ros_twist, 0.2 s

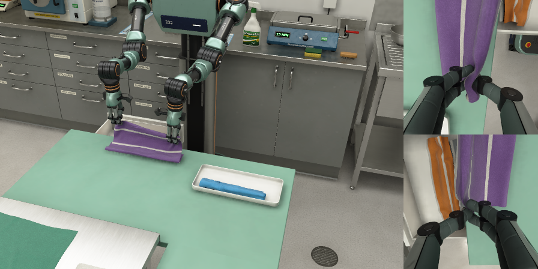R 627 -124 947, -2 5 -100, 100 0 -2, 0, tips 0 -6 144, 12 2 147, -12 2 146. L 653 133 922, 1 -5 -100, -100 1 -1, 0, tips 0 7 146, 12 -3 147, -12 -5 148. Base. Camera 1990 641 1884, -80 -24 -55, -29 96 1

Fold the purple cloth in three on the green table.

right_twist: {linear: {x: -0.055, y: -0.001, z: -0.042}, angular: {x: 0.01, y: 0.16, z: 0.00}}
right_gripper: {position: 0.000}
right_thumb: {thumb_x: 0.000, thumb_y: 0.000, thumb_z: 0.000}
right_index: {index_x: 0.000, index_y: 0.000, index_z: 0.000}
right_middle: {middle_x: 0.000, middle_y: 0.000, middle_z: 0.000}
left_twist: {linear: {x: -0.042, y: -0.003, z: -0.018}, angular: {x: -0.04, y: 0.15, z: 0.00}}
left_gripper: {position: 0.000}
left_thumb: {thumb_x: 0.000, thumb_y: 0.000, thumb_z: 0.000}
left_index: {index_x: 0.000, index_y: 0.000, index_z: 0.000}
left_middle: {middle_x: 0.000, middle_y: 0.000, middle_z: 0.000}
cmd_vel: {linear: {x: 0.000, y: 0.000}, angular: {z: 0.00}}
